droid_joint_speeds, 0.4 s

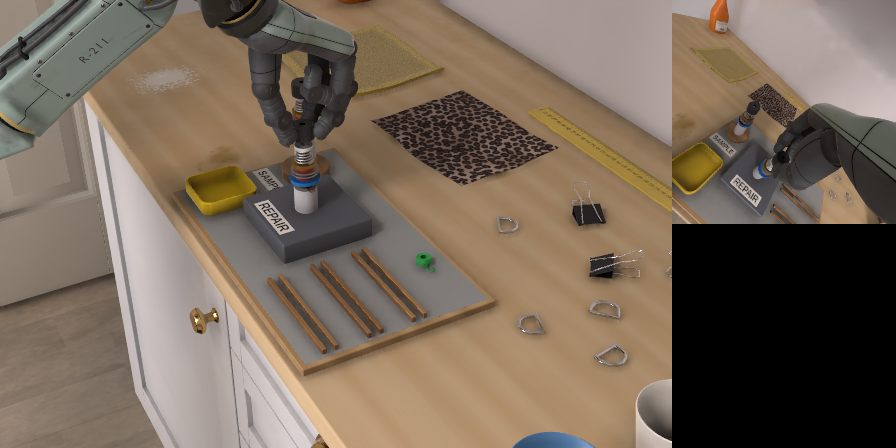R joints 7 5 123 18 -95 -24, 549 22 1041, 0 0 -100, 91 41 0, 15, tips 20 39 149, 32 73 151, 8 73 149, -14 52 67. Torso joints 781. Camera 369 -949 1582, 18 81 -56, 97 -23 -2

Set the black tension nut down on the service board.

[0.18, 0.06, 0.04, 0.07, -0.12, -0.05, 0.99, 0.000, 0.000, 0.000, 0.000, 0.000, 0.000, 0.000, 0.000, 0.000, 0.000, 0.000, 0.000, 0.000]
